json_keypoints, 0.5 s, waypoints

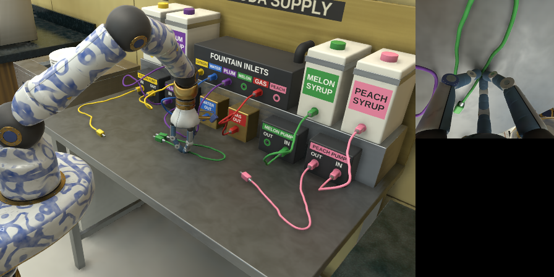R 521 -80 16, -2 -1 -100, -99 -16 2, 3, tips 0 -16 147, 4 2 148, -8 2 147. Base. Camera -229 -817 648, 66 57 -49, 67 -74 4
{"arm": {"points": [523.7, -78.2, 135.6, 532.7, -78.1, 15.4, 509.9, -81.8, 15.9], "thumb": [0.0, -16.2, 147.0], "index": [3.7, 1.5, 147.7], "middle": [-8.2, 1.8, 147.5]}, "base": [0.0, 0.0, 0.000]}

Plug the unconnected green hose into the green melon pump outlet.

{"arm": {"points": [519.3, -87.4, 136.9, 526.2, -86.6, 16.6, 506.4, -89.3, 17.2], "thumb": [0.0, -7.7, 146.3], "index": [-0.1, 0.4, 147.0], "middle": [-5.4, 2.5, 146.9]}, "base": [0.0, 0.1, 0.000]}
